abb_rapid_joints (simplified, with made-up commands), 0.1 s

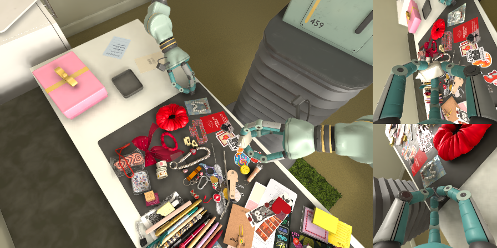R joints 53 83 -87 115 -60 42 -97, 348 -298 24, 15 77 -62, -12 -60 -79, 11, tips 0 -12 145, 13 6 145, -13 6 145. L joints 57 42 -65 131 72 -60 87, 444 -23 160, 34 -75 -57, -86 0 -51, 31, tips 0 22 145, 21 -12 145, -21 -12 145. Torso joints 345. Camera 722 -20 664, -36 -27 -90, -66 75 4
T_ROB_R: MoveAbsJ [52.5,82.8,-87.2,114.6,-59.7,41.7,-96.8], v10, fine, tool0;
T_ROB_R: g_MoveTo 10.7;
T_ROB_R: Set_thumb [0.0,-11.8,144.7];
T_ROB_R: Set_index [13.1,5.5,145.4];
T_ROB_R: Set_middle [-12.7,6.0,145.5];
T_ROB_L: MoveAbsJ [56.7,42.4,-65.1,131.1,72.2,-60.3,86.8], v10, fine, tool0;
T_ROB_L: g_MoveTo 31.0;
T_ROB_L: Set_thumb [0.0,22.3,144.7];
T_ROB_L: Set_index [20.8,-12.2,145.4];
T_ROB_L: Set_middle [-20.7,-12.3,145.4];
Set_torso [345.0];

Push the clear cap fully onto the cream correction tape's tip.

T_ROB_R: MoveAbsJ [52.5,82.8,-87.2,114.6,-59.8,41.6,-96.7], v10, fine, tool0;
T_ROB_R: g_MoveTo 16.0;
T_ROB_R: Set_thumb [0.0,12.2,128.7];
T_ROB_R: Set_index [-19.9,-11.5,118.4];
T_ROB_R: Set_middle [19.3,-11.0,118.5];
T_ROB_L: g_MoveTo 16.2;
T_ROB_L: Set_thumb [0.0,-2.3,131.7];
T_ROB_L: Set_index [-17.1,5.8,117.4];
T_ROB_L: Set_middle [17.2,4.8,118.4];
